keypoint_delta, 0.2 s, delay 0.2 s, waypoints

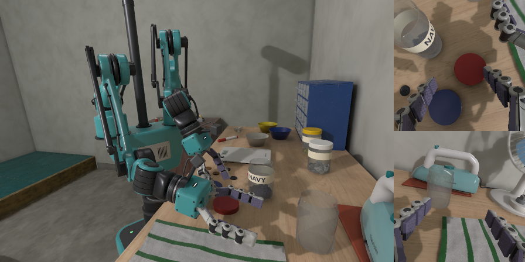R 101 276 350, 90 20 -38, -39 0 -92, 100. L 51 292 529, 43 88 -20, -41 0 -91, 88. Camera 349, -1 25 97, 100 6 0

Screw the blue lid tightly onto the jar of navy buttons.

R500500501501501499500500499 L503487492529517547419515565
